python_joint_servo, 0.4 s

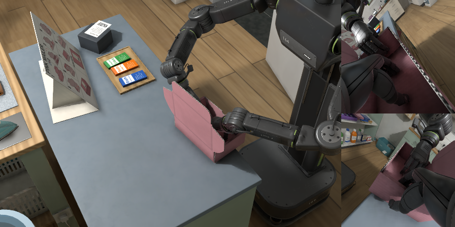R joints 60 37 -71 79 104 -70 -63, 505 -106 891, -10 3 -99, -10 99 4, 27, tips 13 21 103, 17 60 105, 4 62 105, -10 62 102, -23 60 92. L joints 60 35 -80 95 81 -50 -27, 487 31 874, 2 -1 -100, -18 98 -1, 54, tips 9 -6 104, 16 -73 105, 3 -73 105, -10 -73 102, -23 -74 92. Torso joints 756. Base. Camera 1077 806 2089, -30 -59 -75, -87 50 -5
right.servo_j([1.048, 0.638, -1.231, 1.384, 1.816, -1.222, -1.095])
right.gripper.move(0.027)
right.move_thumb(0.013, 0.021, 0.103)
right.move_index(0.017, 0.060, 0.105)
right.move_middle(0.004, 0.062, 0.105)
right.move_ring(-0.010, 0.062, 0.102)
right.move_little(-0.023, 0.060, 0.092)
left.servo_j([1.056, 0.611, -1.391, 1.655, 1.416, -0.875, -0.478])
left.gripper.move(0.054)
left.move_thumb(0.009, -0.006, 0.104)
left.move_index(0.016, -0.073, 0.105)
left.move_middle(0.003, -0.073, 0.105)
left.move_ring(-0.010, -0.073, 0.102)
left.move_little(-0.023, -0.074, 0.092)
torso.move(0.756)
base.move(0.000, 0.000, 0.000)

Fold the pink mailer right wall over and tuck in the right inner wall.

right.servo_j([1.032, 0.653, -1.224, 1.362, 1.857, -1.212, -1.146])
right.gripper.move(0.008)
right.move_thumb(0.013, 0.029, 0.102)
right.move_index(0.017, 0.053, 0.104)
right.move_middle(0.004, 0.058, 0.105)
right.move_ring(-0.010, 0.061, 0.102)
right.move_little(-0.023, 0.058, 0.092)
left.servo_j([1.039, 0.604, -1.401, 1.633, 1.419, -0.867, -0.498])
left.move_thumb(0.012, -0.006, 0.104)
left.move_index(0.018, -0.072, 0.106)
